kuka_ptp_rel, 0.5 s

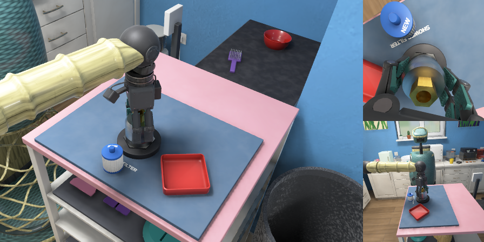R joints 110 33 86 110 109 91 -150, 639 -10 933, 0 1 -100, -74 68 1, 70. Torso joints 442. Camera 1024 -531 1531, -34 67 -66, 85 52 8

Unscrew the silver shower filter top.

PTP_REL {A1 -0.82, A2 -0.07, A3 0.98, A4 -0.07, A5 -0.43, A6 0.86, A7 -13.28}
GRIP(81.7)
